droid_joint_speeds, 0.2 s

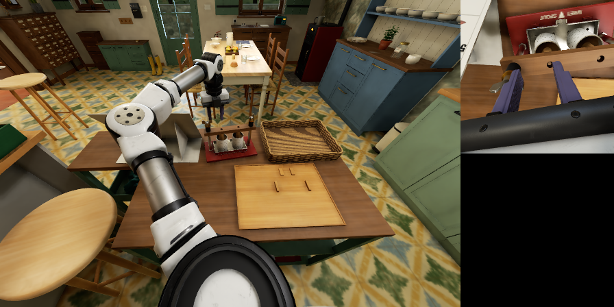R joints -39 106 92 70 74 94 -46, 852 36 207, -1 0 -100, 26 -97 -1, 42. Torso joints 617. Base. Camera 250 -4 609, 68 -3 -73, -4 -100 0

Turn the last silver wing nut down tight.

[-0.18, 0.07, -0.02, 0.40, -0.06, -0.06, -0.61, 0.62, 0.000, 0.000, 0.000, 0.00]
